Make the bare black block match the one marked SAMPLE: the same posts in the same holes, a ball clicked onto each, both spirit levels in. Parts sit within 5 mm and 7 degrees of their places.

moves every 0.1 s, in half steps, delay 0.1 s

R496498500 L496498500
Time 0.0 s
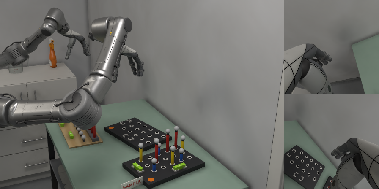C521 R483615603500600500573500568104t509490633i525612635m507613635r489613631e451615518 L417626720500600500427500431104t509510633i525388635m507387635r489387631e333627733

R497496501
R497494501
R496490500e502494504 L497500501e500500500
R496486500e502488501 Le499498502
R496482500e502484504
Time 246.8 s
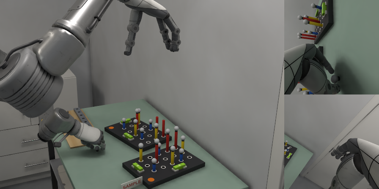C521 R504558483500600500592500539104t509490633i525612635m507613635r489613631e445557414 L452694600514578561403499523018t515474635i516427635m507453572r489456565e381638652

Lr500500503
L497494498
L496488495m499499502r500500501
L496476488
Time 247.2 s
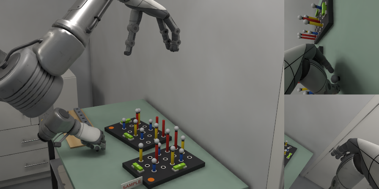C521 R504558483500600500592500539104t509490633i525612635m507613635r489613631e445557414 L452694600514578561403499523017t515473635i516426636m507453579r489457571e381638652

L494462480
L494460480m500500501
L493470484e518492494
L495484492
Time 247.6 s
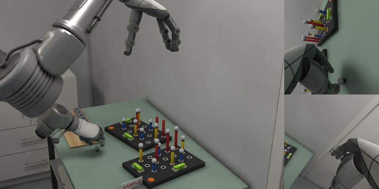C521 R504558483500600500592500539104t509490633i525612635m507613635r489613631e445557414 L451687596514578561403500523017t515473635i516426636m506453580r489457571e383637651

L497492498
hold
hold
hold
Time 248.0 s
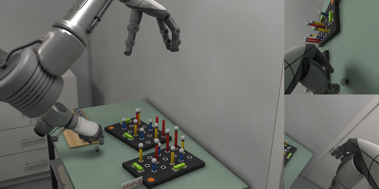C521 R504558484500600500592500539104t509490633i525612635m507613635r489613631e445557414 L451685595514578561403500523017t515473635i516426636m507453580r489457571e385637650

L499494506488492500500t500497499i500502499
L501490510475482499500t501492498i501507498m500500499r500500499
L501490514471478498500t500498500i500501500m500499500r500500501
L500492516471480498500t500495499i500505499m500500499r500500499
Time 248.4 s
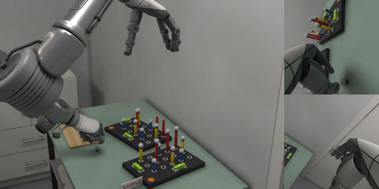C521 R504558483500600500592500539104t509490633i525612635m507613635r489613631e445557414 L451685596510583555401501516013t515470634i517428635m507453580r489457571e383637651

L500494516471480498500t500492498i501508498m500500497r500500497
L500496516472480497500t500502501i500499501m500500501r500500501
L500498516472478497500r500500502e474504512
L500500516471478498500i499494502e476504513
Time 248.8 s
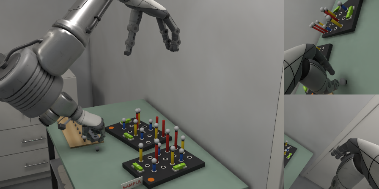C521 R504558483500600500592500539104t509490633i525612635m507613635r489613631e445557414 L451684598503594535400504498007t516466633i517432635m507453579r489457570e376640654

L501500517472480499500
L500502516472480499500t500501500
L500504516471480498500
L498506515472480497500
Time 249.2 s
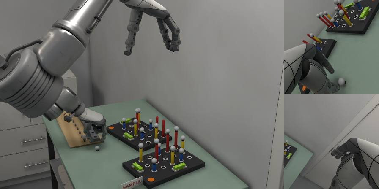C521 R504558483500600500592500539104t509490633i525612635m507613635r489613631e445558414 L452685600500599517401503484014t515470635i517428636m507453580r489457572e370641657

L496508510478484498500
L497510505487490499500
hold
hold
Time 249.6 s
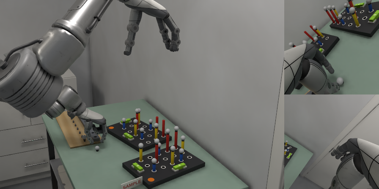C521 R504558483500600500592500539104t509490633i525612635m507613635r489613631e445558414 L452687602500600500404500472014t515470635i517428636m507453580r489457572e364644657

hold
hold
L498516499
L498530499
L498530499
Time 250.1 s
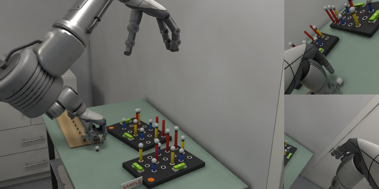C521 R504558483500600500592500539104t509490633i525612635m507613635r489613631e445558414 L452688602500600500404500472014t515470635i517428636m507453580r489457572e364644657

L498522499
L497514501
hold
hold
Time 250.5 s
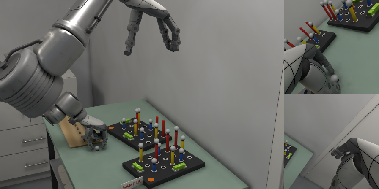C521 R504558483500600500592500539104t509490633i525612635m507613635r489613631e445558414 L452694601500600500404500472014t515470635i517428636m507453580r489457572e363646655

hold
Lt501495500i500504500
L497496501t501494500i500506500
Lt501494500i500506500
Lt501495500i500506500
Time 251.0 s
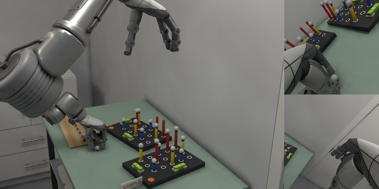C521 R504558483500600500592500539104t509490633i525612635m507613635r489613631e445558414 L452694601500600500404500472007t516466635i517432636m507453580r489457572e362646655

Lt500499499i500503499
Lt501494498i501507498m500500499r500500499
Lt501490496i502510496m500500496r500500497
Lt501486496i502512496
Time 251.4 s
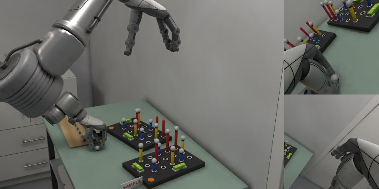C521 R504558483500600500592500539104t509490633i525612635m507613635r489613631e445558414 L452693601500600500404500472005t516465634i517434636m507453580r489457571e362646655

L499490502t501487496m500500496r500500497
L502472504t501488497m500500497r500500497e514484508
L517452510t501488497m500500497r500500497e527472514
L540436522t501488497m500500497r500500497e542462516
